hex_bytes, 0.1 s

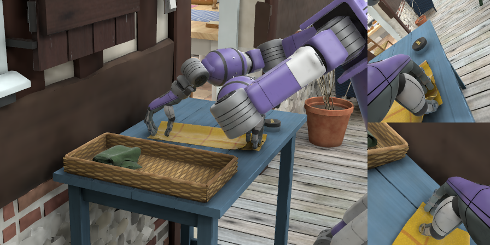R -64 650 1816, 0 100 0, -98 0 21, 26, tips 15 26 124, 21 67 125, 4 68 125, -13 68 121. L 228 648 1728, 0 100 0, -26 0 -96, 22, tips 15 -28 124, 21 -66 125, 4 -65 125, -13 -66 122. Base. Camera 1450, 0 32 95, 100 -1 0

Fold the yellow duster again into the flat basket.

8047F87CF800800800B9A8008008008008008008008008008008008007F080B7D1800800800C1C8008148007FD7F38008007ED8008027E27FA800800800
